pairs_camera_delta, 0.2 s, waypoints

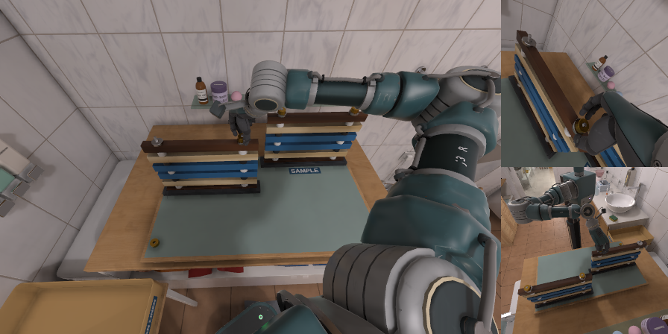R -27 -92 568, 1 64 77, -48 -67 57, 36, tips 14 21 124, 23 72 126, 6 72 125, -9 40 64, -22 39 58. Base. Head -32 50. Camera 1519, 0 -65 -76

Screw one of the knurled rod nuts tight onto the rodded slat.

position x=+1 y=-1 z=+0 rotation rx=+0.4 ry=-4.3 rz=-4.2 grip=-1 thumb thumb_x=+0 thumb_y=+0 thumb_z=+0 index index_x=+0 index_y=+0 index_z=+0 middle middle_x=+0 middle_y=+0 middle_z=+0 ring ring_x=+0 ring_y=+0 ring_z=+2 little little_x=+0 little_y=+0 little_z=+1 | base forward=+0 left=+0 turn_left=+0.0
